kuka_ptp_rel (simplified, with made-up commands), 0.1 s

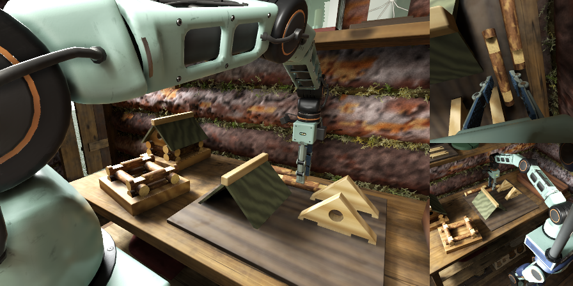R joints 11 72 18 43 -19 61 -87, 740 -52 70, 10 1 -100, 100 -2 10, 46. Torso joints 404. Base. Camera 3 -214 391, 78 55 -29, 57 -82 -1

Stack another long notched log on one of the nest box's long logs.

PTP_REL {A1 -0.14, A2 0.86, A3 -0.07, A4 -0.64, A5 -0.04, A6 -0.23, A7 -0.06}
